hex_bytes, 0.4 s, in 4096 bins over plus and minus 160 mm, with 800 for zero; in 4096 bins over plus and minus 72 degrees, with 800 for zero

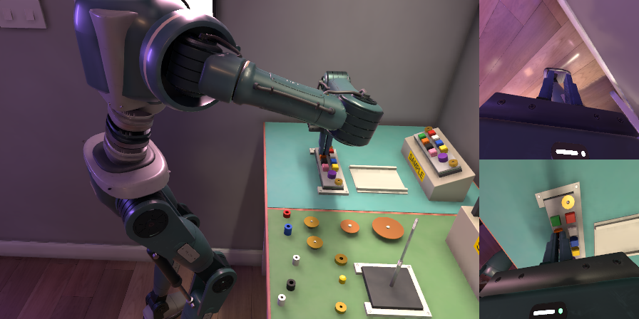R 253 598 909, 0 100 0, 100 0 -4, 5. L -422 1051 1086, -1 100 -3, 84 3 55, 21. Base. Camera 1454, 1 57 82, 100 -1 0

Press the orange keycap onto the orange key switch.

7F68018C3800800800EEF800800800800800800D00800800800
